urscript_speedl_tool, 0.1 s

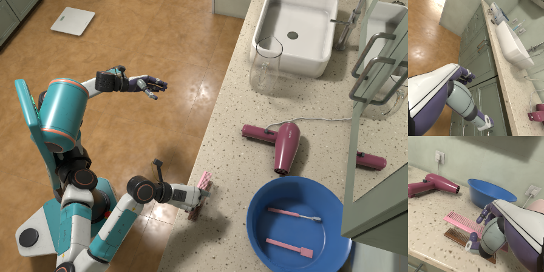R -45 1018 341, 32 90 30, 92 -23 -32, 8, tips 18 27 105, 18 67 105, 7 33 73, -8 29 67, -17 30 59. L -210 1041 787, 87 29 -40, -26 -43 -87, 93, tips 15 10 122, 21 -103 119, 4 -105 123, -13 -106 119, -28 -101 98. Camera 1937, -2 88 48, 100 3 0

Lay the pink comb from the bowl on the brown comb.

speedl(in_tool([-0.021, -0.003, 0.046, 0.00, 0.00, 0.00]), a=5) # right
rq_move(255) # right
set_thumb([-0.010, -0.011, -0.005]) # right
set_index([-0.009, 0.018, 0.003]) # right
set_middle([0.000, 0.000, 0.000]) # right
set_ring([0.000, 0.000, 0.000]) # right
set_little([0.000, 0.000, 0.000]) # right
speedl(in_tool([0.000, 0.000, 0.000, 0.00, 0.00, 0.00]), a=5) # left
rq_move(0) # left
set_thumb([0.000, 0.000, 0.000]) # left
set_index([0.000, 0.000, 0.000]) # left
set_middle([0.000, 0.000, 0.000]) # left
set_ring([0.000, 0.000, 0.000]) # left
set_little([0.000, 0.000, 0.000]) # left
